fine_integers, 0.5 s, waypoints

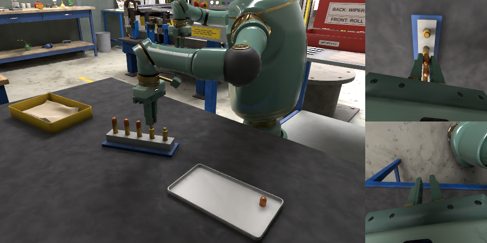R 420 -239 194, 1 0 -100, -94 35 -1, 16. L 415 416 105, 0 1 -100, 34 94 1, 15. Base. Camera 204 1190 486, 13 -89 -44, -99 -14 0
41977,-23855,19406,-17834,25770,-71,1621,41487,41643,10521,5471,30920,174,1492,0,0,0

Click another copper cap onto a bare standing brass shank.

41960,-23847,19413,-17834,25771,-69,1621,41596,41564,10001,5474,30901,188,0,-4,6,-1
